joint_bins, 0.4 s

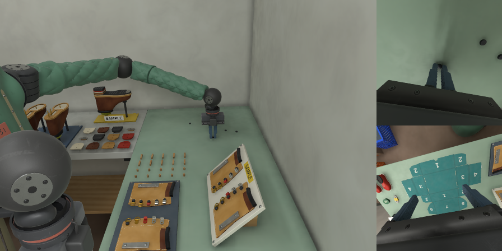R joints 6 105 0 122 106 -87 31, 548 -540 323, 0 0 -100, 0 100 0, 110. L joints 78 61 -92 87 84 -76 -63, 815 519 14, 0 0 -100, 100 1 0, 11. Torso joints 635. Base. Camera 734 -809 707, -3 90 -43, 100 1 -4

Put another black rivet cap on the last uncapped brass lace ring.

128 128 128 128 128 128 128 255 131 129 130 131 129 123 129 0 128 128 128 128
